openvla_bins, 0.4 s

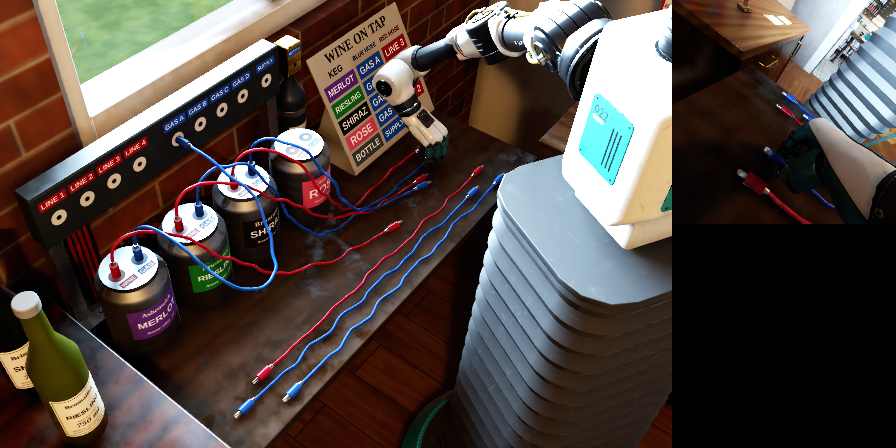R 232 -171 1787, 5 64 76, 81 42 -40, 8, tips 15 35 124, 20 60 125, 4 57 125, -13 54 121, -28 55 110. Base. Camera 1187, 1 -69 -72

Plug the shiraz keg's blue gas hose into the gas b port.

128 131 130 128 128 128 0 128 130 127 128 128 128 128 128 128 128 127 128 128 127 128 128 128 128
